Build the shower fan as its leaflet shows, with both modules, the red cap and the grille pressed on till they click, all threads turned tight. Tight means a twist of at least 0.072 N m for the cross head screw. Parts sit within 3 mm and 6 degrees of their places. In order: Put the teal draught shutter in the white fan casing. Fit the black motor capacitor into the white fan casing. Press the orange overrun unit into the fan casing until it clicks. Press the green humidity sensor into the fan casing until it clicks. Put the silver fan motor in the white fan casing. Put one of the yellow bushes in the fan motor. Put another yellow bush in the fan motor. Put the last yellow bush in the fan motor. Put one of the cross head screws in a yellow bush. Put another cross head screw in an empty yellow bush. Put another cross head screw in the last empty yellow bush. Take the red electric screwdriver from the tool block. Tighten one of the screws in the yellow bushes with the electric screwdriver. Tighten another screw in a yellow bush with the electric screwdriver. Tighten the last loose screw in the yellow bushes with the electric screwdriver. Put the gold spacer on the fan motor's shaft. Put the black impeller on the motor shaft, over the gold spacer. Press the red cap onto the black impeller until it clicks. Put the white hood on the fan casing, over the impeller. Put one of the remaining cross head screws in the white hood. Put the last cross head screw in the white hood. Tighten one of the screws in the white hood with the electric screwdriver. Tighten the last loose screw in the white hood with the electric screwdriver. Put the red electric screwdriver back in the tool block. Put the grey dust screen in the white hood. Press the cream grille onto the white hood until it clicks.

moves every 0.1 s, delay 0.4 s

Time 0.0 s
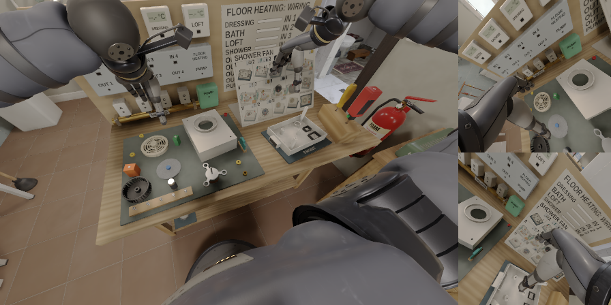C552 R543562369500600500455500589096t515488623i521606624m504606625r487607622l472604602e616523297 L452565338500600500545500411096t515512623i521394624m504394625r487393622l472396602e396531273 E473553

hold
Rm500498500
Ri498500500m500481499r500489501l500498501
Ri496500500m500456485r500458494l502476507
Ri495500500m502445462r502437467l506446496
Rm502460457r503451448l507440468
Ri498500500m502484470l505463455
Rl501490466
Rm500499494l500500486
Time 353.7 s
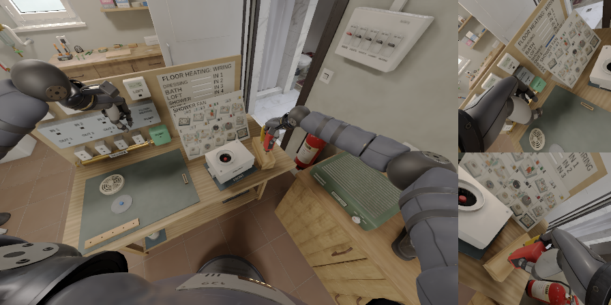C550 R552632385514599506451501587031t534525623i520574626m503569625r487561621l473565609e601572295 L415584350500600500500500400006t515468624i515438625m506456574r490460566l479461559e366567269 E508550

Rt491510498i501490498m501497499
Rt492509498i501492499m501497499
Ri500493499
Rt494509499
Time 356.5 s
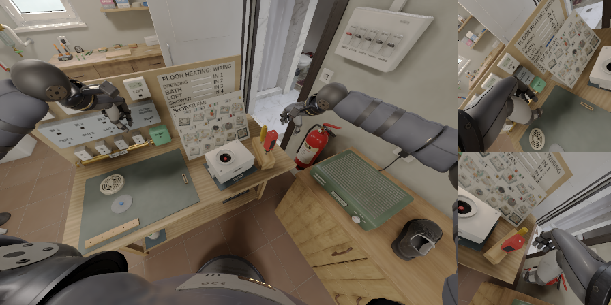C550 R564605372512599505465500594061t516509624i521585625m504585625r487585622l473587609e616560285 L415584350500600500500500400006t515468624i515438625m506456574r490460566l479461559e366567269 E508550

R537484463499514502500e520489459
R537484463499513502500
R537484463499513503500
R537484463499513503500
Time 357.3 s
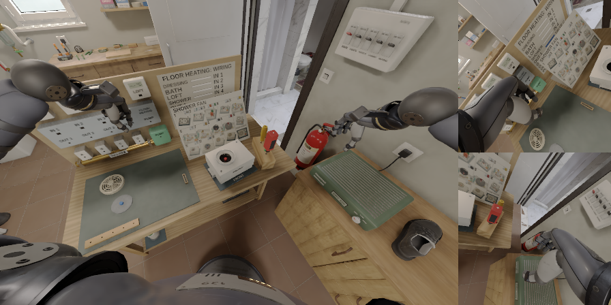C550 R596591339504600501506499600061t516509624i521585625m504585625r487585622l473587609e636554250 L415584350500600500500500400006t515468624i515438625m506456574r490460566l479461559e366567269 E508550

R517492483499506502500
R509496491499503501500
R503499498500501500500
hold
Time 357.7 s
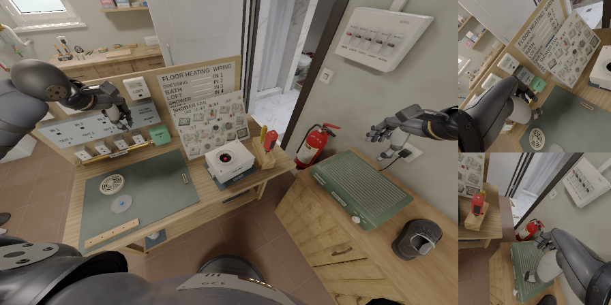C550 R610585325501600501524499597061t516509624i521585625m504585625r487585622l473587609e638552231 L415584350500600500500500400006t515468624i515438625m506456574r490460566l479461559e366567269 E508550

hold
hold
hold
hold
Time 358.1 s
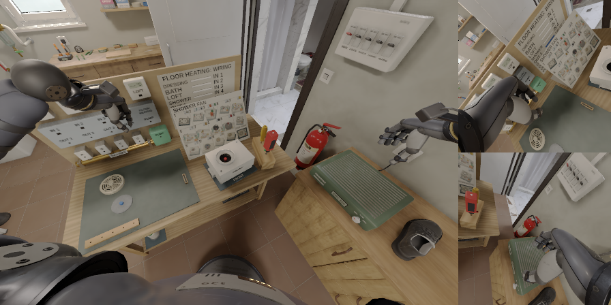C550 R613584322499600500528500596061t516509624i521585625m504585625r487585622l473587609e638552225 L415584350500600500500500400006t515468624i515438625m506456574r490460566l479461559e366567269 E508550

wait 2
Lt500502500i500497500
R500500500 Lt499511502i499487502
Lt499526502i499472502
Lt500536499i500466499
Lt501532497i501471496
hold
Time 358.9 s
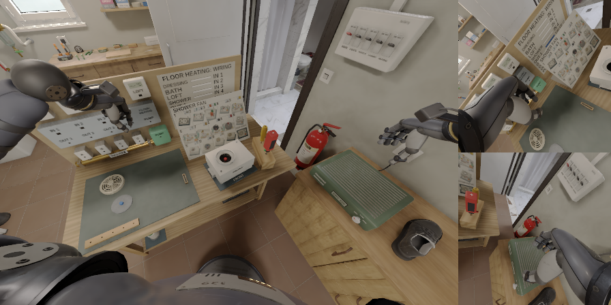C550 R613584322499600500528500596061t516509624i521585625m504585625r487585622l473587609e638552225 L415584350500600500500500400008t515469624i515436626m506456574r490460566l479461559e366567269 E508550

R500500500
hold
hold
L494500502t500493501i500508501
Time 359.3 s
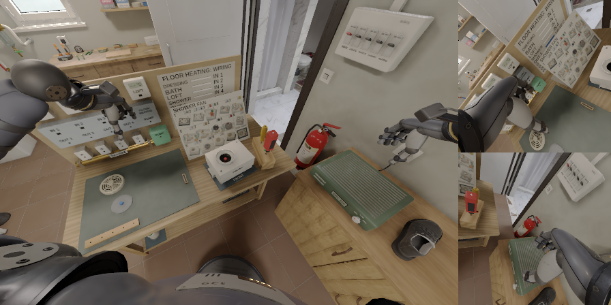C550 R613584322499600500528500596061t516509624i521585625m504585625r487585622l473587609e638552225 L415584350500600500500500400066t515508624i515398625m506456574r490460566l479461559e366567269 E508550

L486503505500499500500t500485501i500516500
L477515509500498500500t500486499i500515496e495491486
L471527511500497500500t500489494i500514488e498507487
L467534512500496500500t500489488i501512484e501523489
L464538511500496500500t500489484i501511488
